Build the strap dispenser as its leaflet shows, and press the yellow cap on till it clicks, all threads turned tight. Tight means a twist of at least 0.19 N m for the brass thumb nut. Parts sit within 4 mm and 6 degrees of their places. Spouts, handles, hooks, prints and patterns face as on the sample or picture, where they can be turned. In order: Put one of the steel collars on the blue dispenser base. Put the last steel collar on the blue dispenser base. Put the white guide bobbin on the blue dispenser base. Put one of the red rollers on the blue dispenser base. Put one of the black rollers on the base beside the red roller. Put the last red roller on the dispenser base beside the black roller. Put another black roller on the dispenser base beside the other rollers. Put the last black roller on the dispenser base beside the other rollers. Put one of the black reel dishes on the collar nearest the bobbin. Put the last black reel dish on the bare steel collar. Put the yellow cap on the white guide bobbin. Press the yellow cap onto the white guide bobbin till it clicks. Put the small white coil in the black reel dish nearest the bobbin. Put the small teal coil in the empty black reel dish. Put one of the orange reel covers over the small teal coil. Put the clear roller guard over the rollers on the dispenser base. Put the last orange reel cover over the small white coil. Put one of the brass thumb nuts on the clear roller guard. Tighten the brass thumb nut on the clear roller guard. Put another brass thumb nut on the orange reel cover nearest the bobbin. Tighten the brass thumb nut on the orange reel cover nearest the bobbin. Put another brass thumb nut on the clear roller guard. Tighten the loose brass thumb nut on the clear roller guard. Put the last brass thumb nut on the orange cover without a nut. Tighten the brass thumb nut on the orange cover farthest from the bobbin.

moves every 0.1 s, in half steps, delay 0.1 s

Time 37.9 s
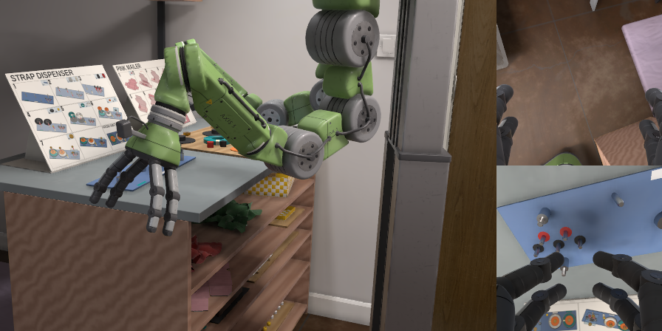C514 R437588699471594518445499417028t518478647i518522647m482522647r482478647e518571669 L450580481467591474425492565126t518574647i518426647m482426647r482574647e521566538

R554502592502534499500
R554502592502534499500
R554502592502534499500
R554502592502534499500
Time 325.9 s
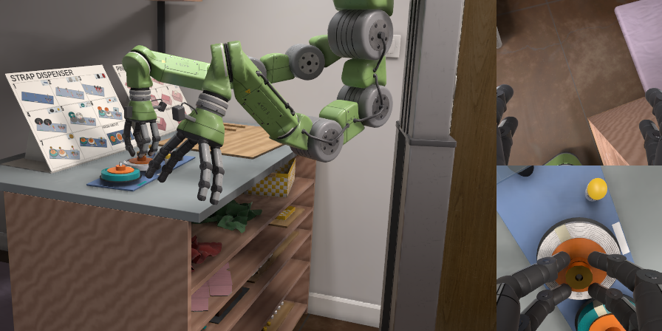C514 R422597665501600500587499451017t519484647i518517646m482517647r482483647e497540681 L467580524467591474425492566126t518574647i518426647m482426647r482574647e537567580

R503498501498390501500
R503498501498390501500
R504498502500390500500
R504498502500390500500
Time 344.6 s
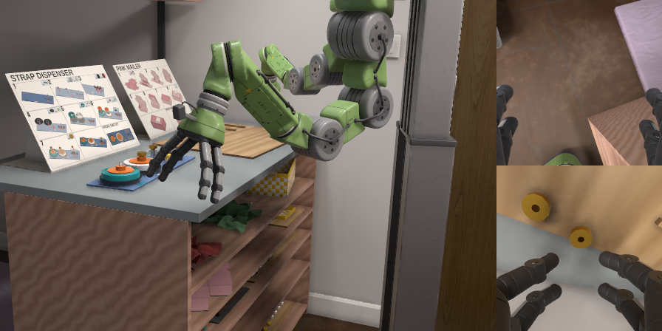C514 R518598854501594533400500501039t518473646i518528646m482528646r482473646e546554763 L467580524467591474425492566126t518574647i518426647m482426647r482574647e537567580

hold
hold
hold
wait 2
R500496496
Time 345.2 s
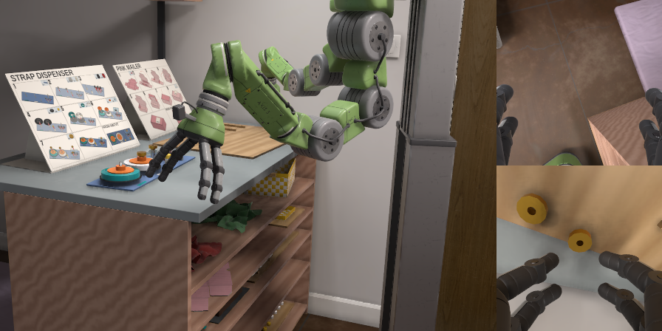C514 R517599854500594534400500501039t518473646i518528646m482528646r482473646e546554762 L467580524467591474425492566126t518574647i518426647m482426647r482574647e537567580

R498496494
hold
hold
hold
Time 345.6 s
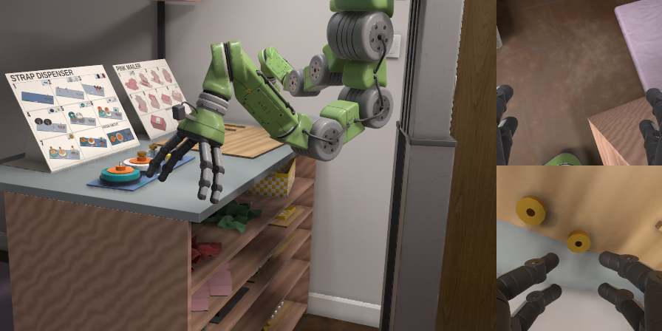C514 R517599853501594534400500501039t518473646i518528646m482528646r482473646e546555762 L467580524467591474425492566126t518574647i518426647m482426647r482574647e537567580

R502508499
R502518499
R503524498
R502524496t500502500i500498500m500498500r500502500
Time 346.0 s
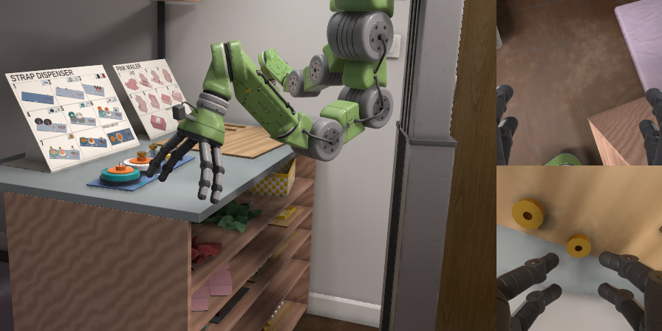C514 R517602853501594534400500501039t518473646i518528646m482528646r482473646e546556762 L467580524467591474425492566126t518574647i518426647m482426647r482574647e537567580

R501520497t500508500i500492500m500492500r500504500
R501514497t500504500i500495500m500491500r500504500
R502506499t500504500i500495500m500496500r500504500
Rt500504500i500495500m500496500r500504500
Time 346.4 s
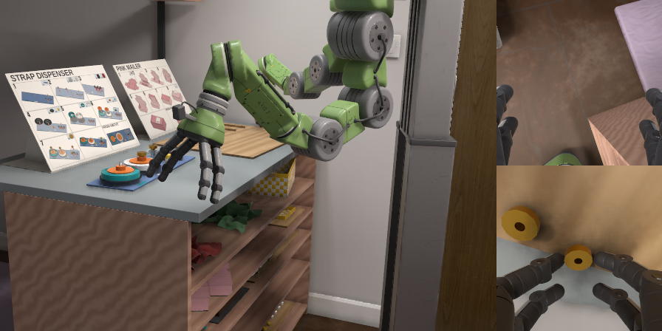C514 R517606853500594534400500501028t518478646i518522646m482520646r482477646e546557761 L467580524467591474425492566126t518574647i518426647m482426647r482574647e537567580

R503500498r500504500
Rt500504500i500495500m500496500r500504500
Rt500499500i500500499m500496500r500504500
Rm500496501r500504501
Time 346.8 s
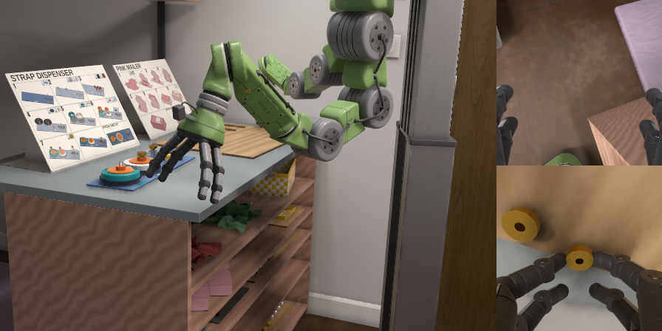C514 R517606853500594534400500501024t518481647i518521647m482517646r482482646e546557761 L467580524467591474425492566126t518574647i518426647m482426647r482574647e537567580

Rm500496501r500504501
Ri500501500m500495500r500505500
Rm500494499r500506499
Rm500494500r500506500
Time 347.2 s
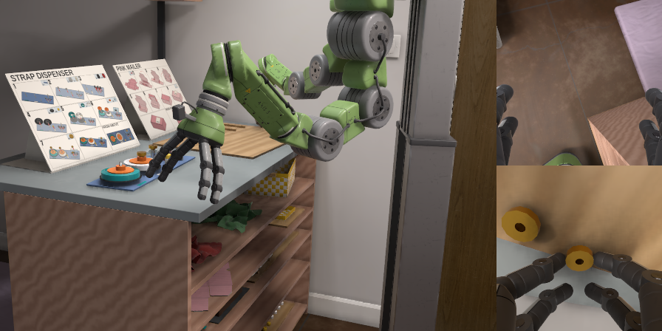C514 R517606853500594534400500501025t518480646i518521646m482511647r482487647e546557761 L467580524467591474425492566126t518574647i518426647m482426647r482574647e537567580

Rm500495500r500505500
Rm500495500r500505500
Rr500506500
Rt500505498i500493498m500492496r500508496
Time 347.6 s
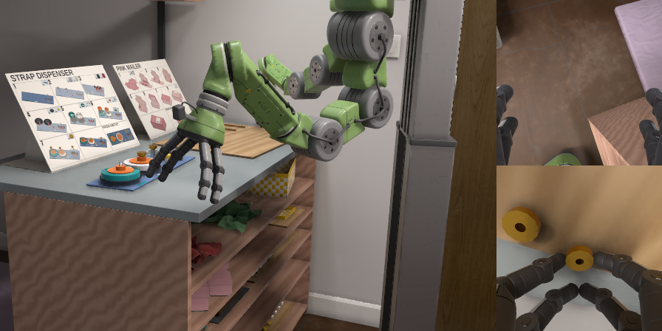C514 R517606853500594534400500501025t518480646i518521646m482506647r482492647e546557761 L467580524467591474425492566126t518574647i518426647m482426647r482574647e537567580

Rt500512496i500484495m500484491r500516491
Rt500517494i500477491m500477487r500522487
Rt500513495i500481493m500481490r500518490
Rt500507498i500489497m500488495r500511495
Rt500505499i500491498m500491496r500509496
